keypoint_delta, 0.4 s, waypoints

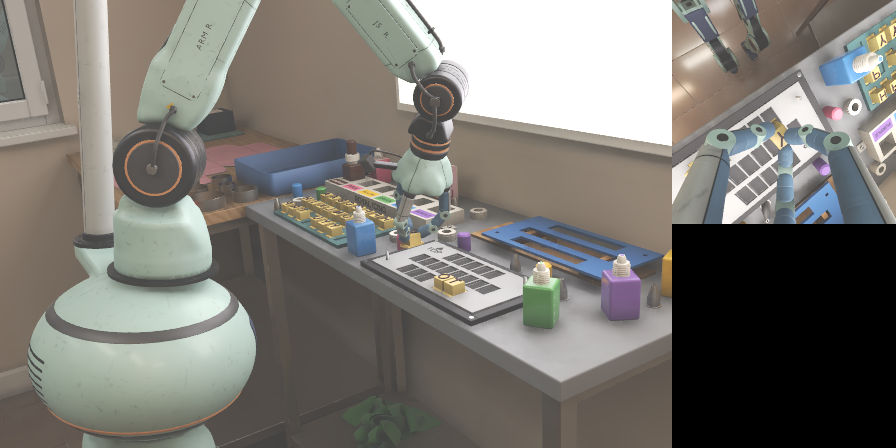R 90 390 1122, -21 93 29, 55 -13 83, 16, tips 0 -20 146, 8 5 141, -16 11 146. Base. Camera 471, -3 31 95, 100 9 0

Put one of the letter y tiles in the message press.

R514529462508498507491503482t500507497i500500500m506489496 B500500500
